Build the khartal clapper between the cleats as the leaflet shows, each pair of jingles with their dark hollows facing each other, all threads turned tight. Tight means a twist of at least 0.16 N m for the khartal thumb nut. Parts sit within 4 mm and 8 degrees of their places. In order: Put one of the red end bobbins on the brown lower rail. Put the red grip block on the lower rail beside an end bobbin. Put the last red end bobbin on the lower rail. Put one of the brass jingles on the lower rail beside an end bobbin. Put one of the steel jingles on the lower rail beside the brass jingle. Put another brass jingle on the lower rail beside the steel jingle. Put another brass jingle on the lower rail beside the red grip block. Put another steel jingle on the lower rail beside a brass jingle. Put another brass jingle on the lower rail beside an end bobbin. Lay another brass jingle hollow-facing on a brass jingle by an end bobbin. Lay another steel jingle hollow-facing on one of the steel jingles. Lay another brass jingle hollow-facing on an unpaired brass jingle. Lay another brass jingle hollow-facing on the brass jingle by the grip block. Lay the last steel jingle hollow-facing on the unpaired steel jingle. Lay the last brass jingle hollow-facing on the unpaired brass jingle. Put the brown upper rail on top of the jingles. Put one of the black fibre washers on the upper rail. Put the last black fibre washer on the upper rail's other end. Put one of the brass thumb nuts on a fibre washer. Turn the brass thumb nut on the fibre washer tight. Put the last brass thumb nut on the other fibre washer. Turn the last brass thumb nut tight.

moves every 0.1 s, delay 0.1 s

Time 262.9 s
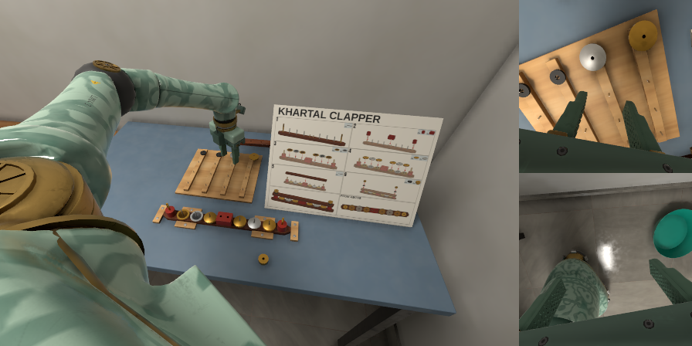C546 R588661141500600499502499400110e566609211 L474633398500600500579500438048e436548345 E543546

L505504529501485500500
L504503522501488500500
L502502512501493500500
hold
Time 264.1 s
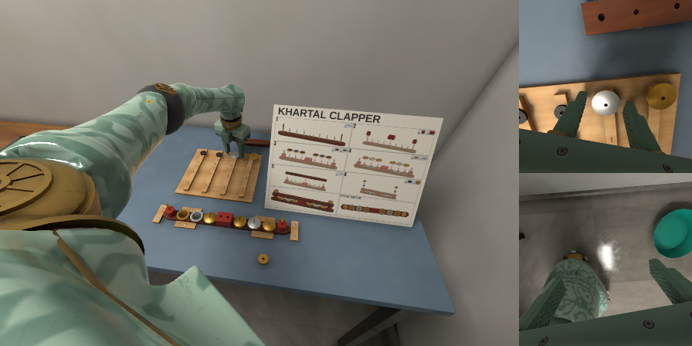C546 R588661141500600499502499400110e566609211 L476641408500600500589500454048e452557345 E543546

hold
L500499500
L500499500500500500460
L500499500500500500460
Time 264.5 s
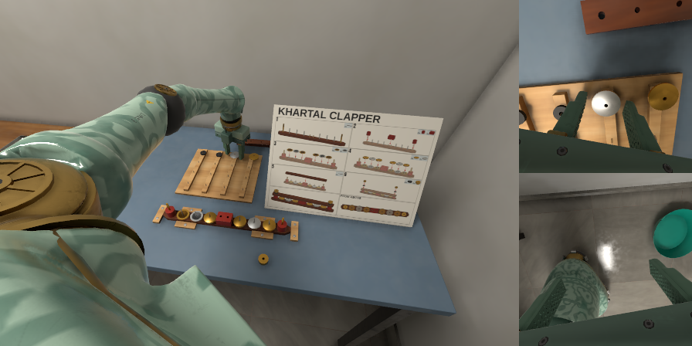C546 R588661141500600499502499400110e566609211 L476641407500600501589500454035e452557345 E543546

L500499500500500500465
hold
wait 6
L500487500e495488503
L499475498500501500500
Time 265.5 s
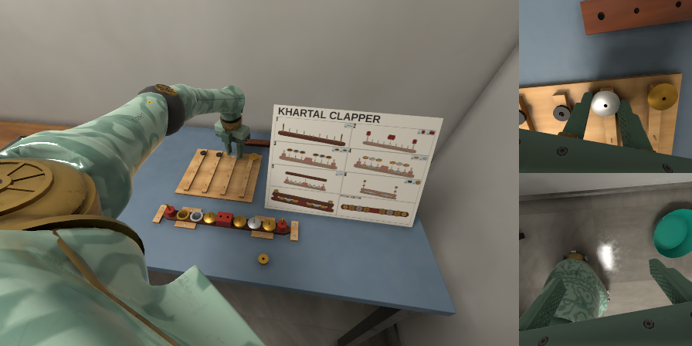C546 R588661141500600499502499400110e566609211 L476640407500600500589500453035e451555346 E543546

L495474487500507500500
L491481476499513500500
L488489469499516500500
L488494467499517500500
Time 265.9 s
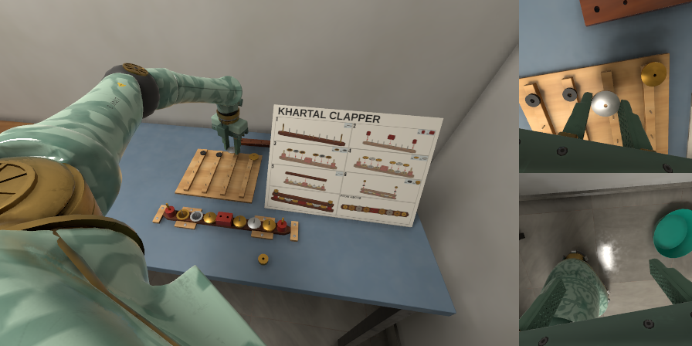C546 R588661141500600499502499400110e566609211 L474631401500600501582501442035e435546345 E543546

L489496466499518500500
L489496466499518500500
L488496467499518500500
L488496467500518500500
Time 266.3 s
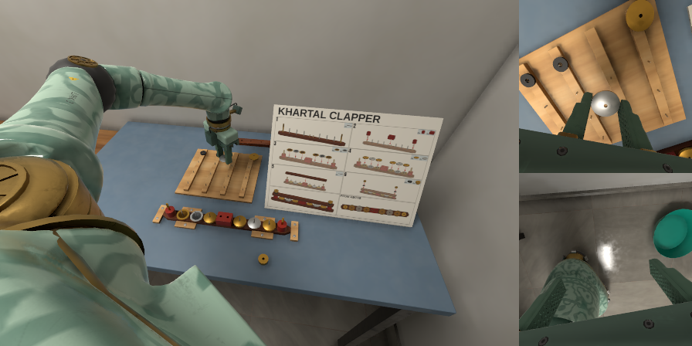C546 R588661141500600499502499400110e566609211 L469629386500600501564500423035e420543339 E543546

L488496467500518501500
L488496467499518501500
L489497468499518500500
L489498468499518500500
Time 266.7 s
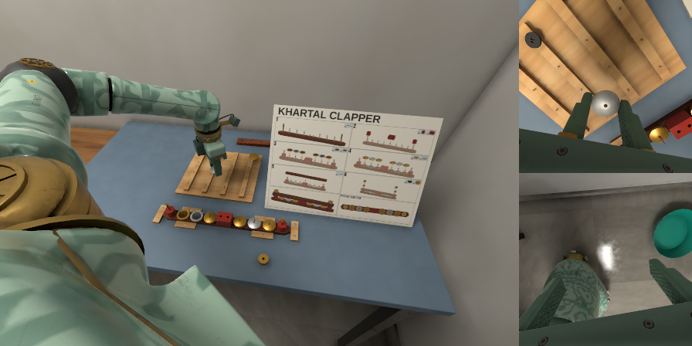C546 R588661141500600499502499400110e566609211 L464627372500600501541501409035e409542333 E543546

L488498467499518501500
L488498467499518501500
L488499467500518500500
L488499467500517500500
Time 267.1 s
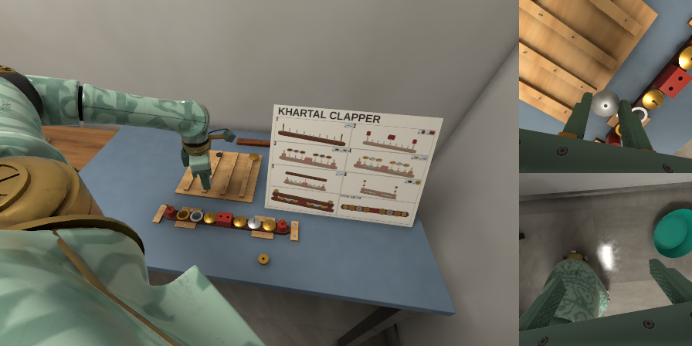C546 R588661141500600499502499400110e566609211 L459626358500600501514501401035e400541325 E543546

L488501466499518500500
L489504468499517501500e486500483
L492513477500512501500e493502491
L495520488500507500500e501502500
